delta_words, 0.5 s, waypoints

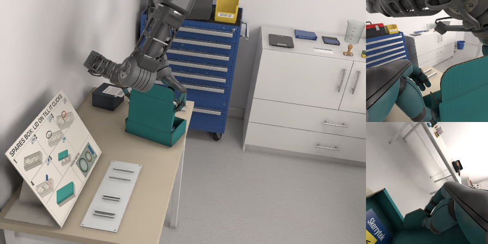R 38 854 1500, -8 93 -36, 98 1 -18, 0, tips 13 41 123, 20 53 125, 1 53 124, -10 43 56. L -132 851 1603, 47 87 -17, -50 10 -86, 46, tips 13 -16 124, 24 -78 126, 7 -78 125, -10 -40 66. Base. Camera 1017, 4 52 85, 100 -9 0

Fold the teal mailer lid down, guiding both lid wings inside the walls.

R left 2 away 1 tipaway 0t506526488i501485493m504488493r500500500 L right 2 near 1 tipaway 0 open 1t510500500i500500500m500500500r500500500 B500500500
